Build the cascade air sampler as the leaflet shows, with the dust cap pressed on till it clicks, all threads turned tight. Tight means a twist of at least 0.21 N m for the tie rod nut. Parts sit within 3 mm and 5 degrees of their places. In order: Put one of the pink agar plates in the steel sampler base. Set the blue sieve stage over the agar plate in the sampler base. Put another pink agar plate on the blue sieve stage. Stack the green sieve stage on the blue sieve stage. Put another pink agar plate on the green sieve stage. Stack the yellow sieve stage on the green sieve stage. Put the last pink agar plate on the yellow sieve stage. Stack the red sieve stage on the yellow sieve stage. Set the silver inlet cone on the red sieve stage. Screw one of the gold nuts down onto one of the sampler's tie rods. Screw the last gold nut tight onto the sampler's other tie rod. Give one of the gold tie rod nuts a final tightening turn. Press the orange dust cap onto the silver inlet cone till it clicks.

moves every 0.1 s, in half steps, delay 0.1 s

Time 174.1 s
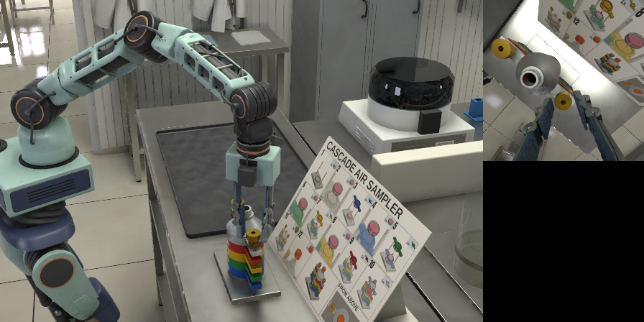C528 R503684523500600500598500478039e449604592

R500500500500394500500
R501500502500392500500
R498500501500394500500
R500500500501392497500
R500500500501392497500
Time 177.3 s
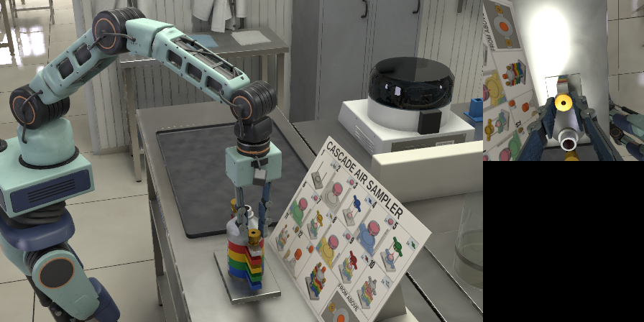C528 R503684523500600500406500467029e436596577

R500500500500606500500
R500500500500606500500
R500500500501606502500
R500500500501606502500
R500500500499606503500
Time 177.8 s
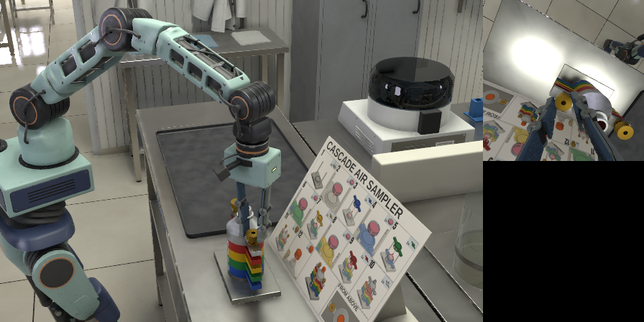C528 R503684523501600500421500562029e439596581

R500500500499610503500
R500500500501606502500e519510519
R500500500501606502500
R502500499501608502500
R502500499501606502500
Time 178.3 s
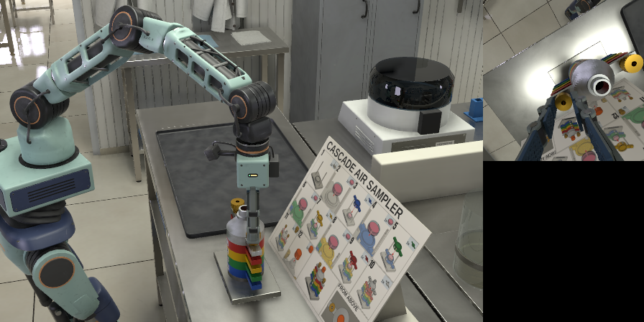C528 R503685523500600500512500599029e443598586

R501500497500608500500
R501500497500608500500
R501500497500608500500
R501500497498608501500
R501500497498606501500e515516517
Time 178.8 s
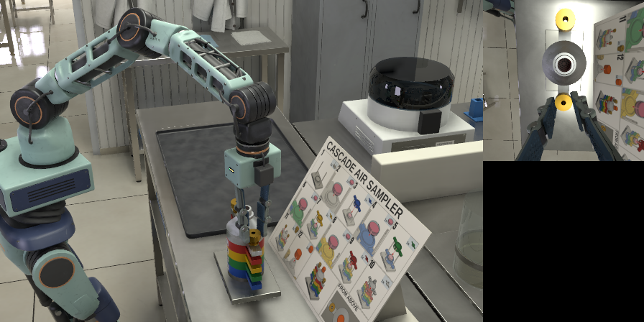C528 R503685524500600500590500543029e446601589

R501500497498608501500
R501500497499606503500
R501500497501606502500
R501500497501608502500
R501500497499610503500
